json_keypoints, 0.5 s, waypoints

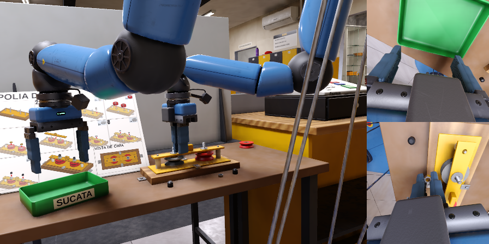R 438 -59 88, 0 0 -100, 99 -15 0, 12. L 537 222 102, 0 0 -100, 0 -100 0, 94. Base. Camera -65 460 245, 68 -72 -12, -73 -68 -5
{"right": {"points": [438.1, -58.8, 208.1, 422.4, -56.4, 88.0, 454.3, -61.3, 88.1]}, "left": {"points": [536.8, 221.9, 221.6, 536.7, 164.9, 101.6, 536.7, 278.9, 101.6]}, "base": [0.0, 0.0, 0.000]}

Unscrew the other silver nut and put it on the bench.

{"right": {"points": [404.0, -43.5, 140.3, 397.5, -36.5, 20.3, 411.7, -51.0, 20.4]}, "left": {"points": [536.7, 221.9, 221.8, 536.7, 164.9, 101.8, 536.7, 278.9, 101.8]}, "base": [0.0, -0.2, 0.000]}
